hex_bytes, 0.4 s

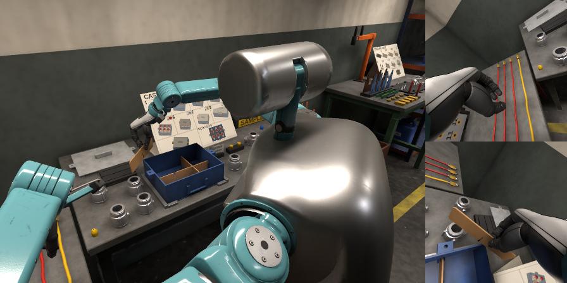R -249 457 830, 0 100 0, -98 0 21, 0, tips 15 41 124, 21 53 126, 4 54 125. L -332 430 361, 0 100 0, 90 0 -44, 15, tips 15 -31 124, 21 -62 125, 4 -62 125. Base. Camera 1463, 0 47 88, 100 0 0

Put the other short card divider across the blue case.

7D46597A481280E456FF6800800800800800800800800800800800800800800800D5E800800800800800800800800800800800800
